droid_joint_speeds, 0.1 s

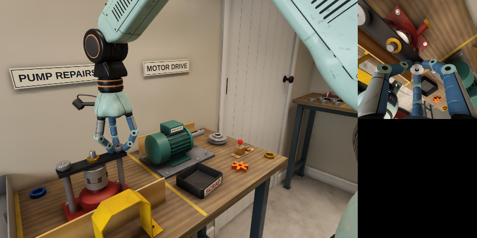R joints -20 24 95 -3 53 90, 478 174 152, 1 1 -100, 36 -93 0, 23, tips 0 -20 146, 16 10 145, -17 10 146. Torso joints 282. Base. Camera -28 329 390, 77 -55 -31, -58 -81 -2

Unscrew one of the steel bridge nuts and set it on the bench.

[0.01, 0.02, -0.03, 0.01, 0.03, -2.26, 0.94, 0.000, 0.000, 0.000, 0.000, 0.000, 0.000, 0.000, 0.000, 0.000, 0.000, 0.000, 0.000, 0.00]
